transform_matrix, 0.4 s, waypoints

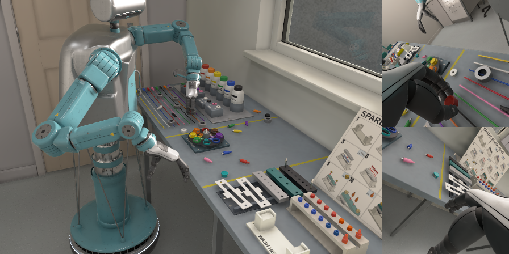R 320 -495 59, 0 0 -100, 100 0 0, 96, tips 15 -12 123, 23 106 124, 6 106 125. L 394 42 56, -1 0 -100, -4 100 0, 18, tips 15 -28 124, 23 -61 125, 6 -62 125. Base. Camera 388 -1457 725, 1 89 -45, 100 0 1
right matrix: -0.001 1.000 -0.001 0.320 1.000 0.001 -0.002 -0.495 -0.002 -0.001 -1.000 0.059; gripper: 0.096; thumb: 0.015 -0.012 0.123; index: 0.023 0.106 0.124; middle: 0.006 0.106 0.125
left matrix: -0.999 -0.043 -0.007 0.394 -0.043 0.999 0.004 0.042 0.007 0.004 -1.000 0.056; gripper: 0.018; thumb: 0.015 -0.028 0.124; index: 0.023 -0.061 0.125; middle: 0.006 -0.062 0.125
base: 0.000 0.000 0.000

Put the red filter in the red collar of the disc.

right matrix: -0.001 1.000 -0.001 0.320 1.000 0.001 -0.001 -0.495 -0.001 -0.001 -1.000 0.059
left matrix: -0.999 -0.045 -0.002 0.441 -0.045 0.999 0.000 -0.050 0.002 0.000 -1.000 0.062; gripper: 0.003; thumb: 0.015 -0.039 0.121; index: 0.023 -0.056 0.124; middle: 0.006 -0.055 0.123
